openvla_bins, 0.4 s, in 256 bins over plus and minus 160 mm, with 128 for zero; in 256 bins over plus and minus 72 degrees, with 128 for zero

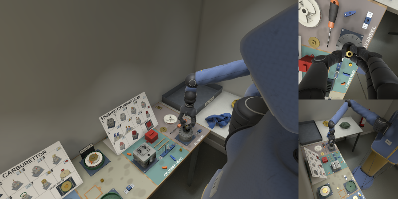R 267 182 1285, 2 81 59, 86 28 -42, 9, tips 0 -17 177, 15 13 180, -15 16 178. Camera 1042, -3 -81 -59

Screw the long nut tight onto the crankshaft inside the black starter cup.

130 127 129 130 187 171 0 128 136 125 128 124 125 128 123 127
